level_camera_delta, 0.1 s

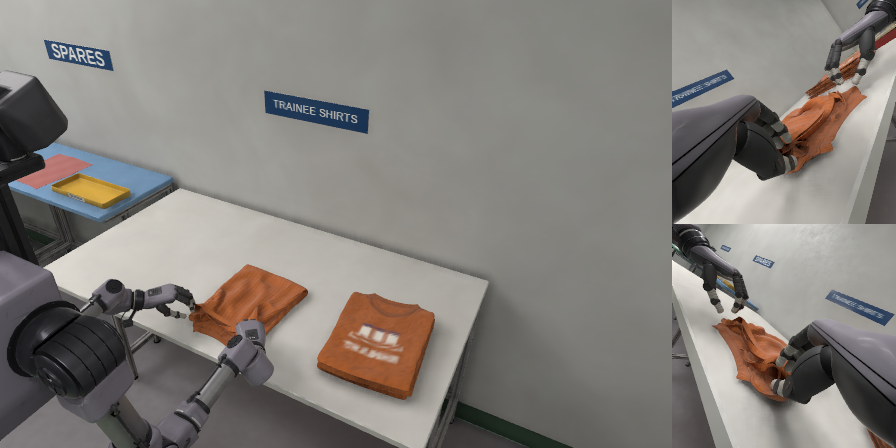R -252 1053 1023, -16 80 57, -21 -60 77, 20, tips 15 29 125, 22 64 125, 5 64 125, -12 64 121, -32 65 109. L -453 1054 1138, 56 80 22, -75 60 -27, 20, tips 15 -29 124, 22 -64 125, 5 -64 125, -12 -64 122, -32 -65 109. Base. Camera 1900, 1 53 85, 100 -2 0

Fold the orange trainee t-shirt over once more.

R501489484508501503504t500499500i500503500m500502500r500502500l499502500 L486489492503499492503t500502500i500498500m500498500r500497500l500498500 B500500500
